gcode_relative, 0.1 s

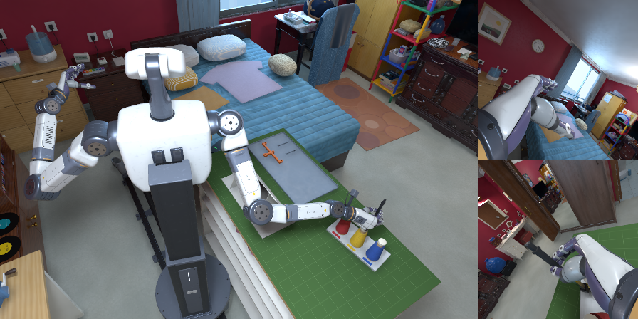R -190 -821 211, 40 -85 -35, -91 -40 -7, 5, tips 15 35 124, 25 54 126, 7 56 125, -10 40 61, -19 37 57. L 523 319 557, 47 -87 -16, -83 -37 -42, 96, tips 15 12 123, 21 -106 124, 4 -106 125, -13 -107 122, -28 -104 102. Base. Camera -793 -51 1276, 68 -17 -71, -22 -98 3

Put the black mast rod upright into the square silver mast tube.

T1 G91 G1 X-0.1 Y0.0 Z-1.0 A0.0 B0.0 C0.0 S0.0
